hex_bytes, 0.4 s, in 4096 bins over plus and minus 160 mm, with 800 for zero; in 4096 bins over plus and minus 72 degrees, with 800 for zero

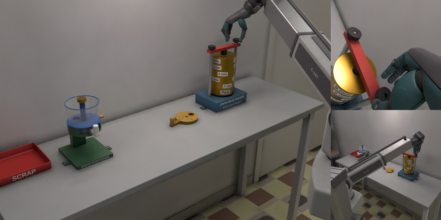R 292 479 1691, 1 100 1, -95 1 32, 41, tips 15 18 122, 21 74 123, 4 74 123, -13 75 120, -28 76 107. Camera 765, 0 44 90, 100 0 0

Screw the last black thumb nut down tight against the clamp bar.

8199447FD8008008009C18028297F9800800800800800800800800800800800800
